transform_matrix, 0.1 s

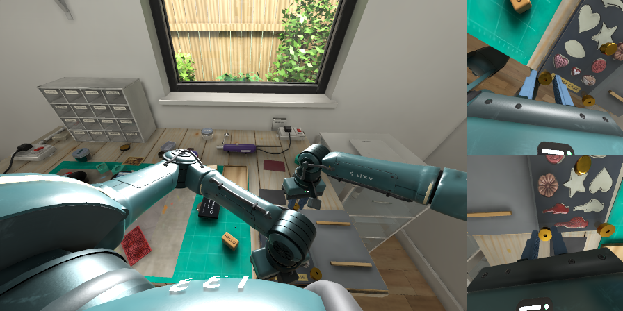R 486 4 56, -1 -1 -100, -58 82 -1, 25. L 264 18 56, 0 2 -100, 70 -71 -2, 34. Base. Head 28 40. Camera 105 39 545, 68 36 -64, 46 -89 0
right matrix: -0.815 -0.579 -0.007 0.486 -0.579 0.815 -0.012 0.004 0.013 -0.005 -1.000 0.056; gripper: 0.025
left matrix: 0.715 0.699 -0.002 0.264 0.699 -0.714 0.023 0.018 0.014 -0.018 -1.000 0.056; gripper: 0.034
base: 0.000 0.000 0.000
head: 0.482 0.697

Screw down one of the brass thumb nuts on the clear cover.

right matrix: -0.815 -0.580 -0.010 0.486 -0.580 0.815 -0.010 0.004 0.014 -0.002 -1.000 0.056; gripper: 0.016
left matrix: 0.715 0.700 -0.002 0.264 0.699 -0.714 0.023 0.017 0.014 -0.018 -1.000 0.056; gripper: 0.016
head: 0.479 0.697
